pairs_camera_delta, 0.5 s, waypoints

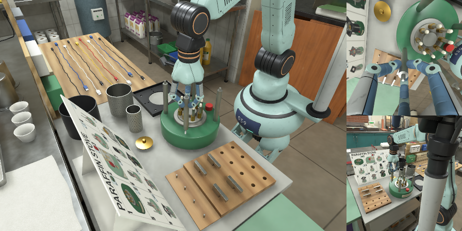R 43 -42 706, 1 76 65, 92 -25 29, 12, tips 0 -15 146, 12 7 146, -12 7 146. Base. Camera 627, 0 -77 -64

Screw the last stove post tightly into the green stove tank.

position x=-1 y=+4 z=-3 rotation rx=+0.0 ry=+0.0 rz=+0.1 grip=-12 thumb thumb_x=+0 thumb_y=+14 thumb_z=-7 index index_x=-17 index_y=-9 index_z=-11 middle middle_x=+16 middle_y=-10 middle_z=-10 | base forward=+0 left=-1 turn_left=+0.0
